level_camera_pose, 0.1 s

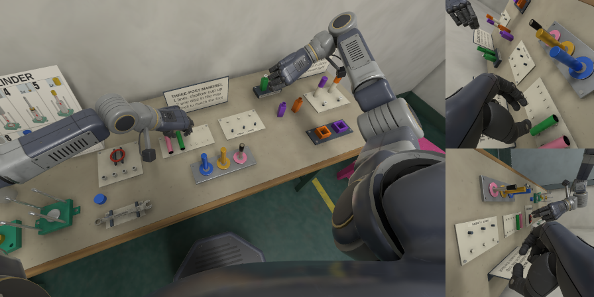R 173 459 537, -49 78 39, -61 0 -79, 6, tips 17 32 106, 18 62 108, 6 43 74, -10 40 66, -21 39 60. L -143 517 369, -12 95 29, -92 0 -40, 22, tips 15 -29 124, 23 -65 126, 6 -65 125, -10 -40 66, -22 -39 59. Base. Head -14 59. Camera 635, 0 86 52, 100 0 0
R543615384451578539439500421006t500500500i500500500m500500500r500500500l500500500 L464629342488595529408500460022t500500500i500500500m500500500r500500500l500500500 B500500500 E500500

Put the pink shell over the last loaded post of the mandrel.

Rt500500501i500499500 L459634345496599515408502462022t500501500r500500501 E501500
